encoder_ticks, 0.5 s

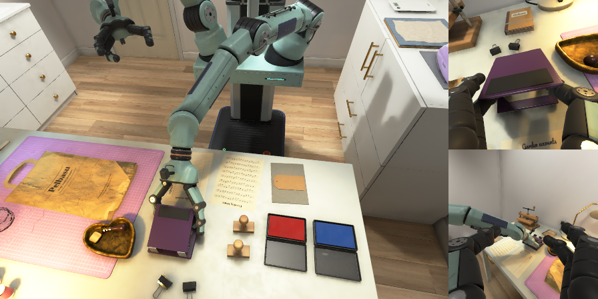R joints 26 2 -13 129 61 83 -77, 537 -308 357, 74 67 -7, 67 -74 0, 102, tips 0 -56 177, 15 85 178, -15 53 179. L joints -32 84 -19 42 139 -32 -25, 915 -114 37, 75 1 -66, -8 -99 -12, 90, tips 0 46 175, 15 -85 178, -15 -49 178. Torso joints 416. Camera 1194 114 700, -64 -16 -75, -18 98 -5
2339,2071,1900,3516,2743,2992,1167,102,0,-56,177,15,85,178,-15,53,179,1686,3000,1835,2531,3635,1679,1769,90,0,46,175,15,-85,178,-15,-49,178,416

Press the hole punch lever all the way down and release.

2339,2071,1900,3516,2743,2992,1167,102,0,-56,177,15,85,178,-15,54,178,1584,2924,1732,2746,3564,1785,1899,100,0,56,176,15,-84,178,-15,-49,178,416
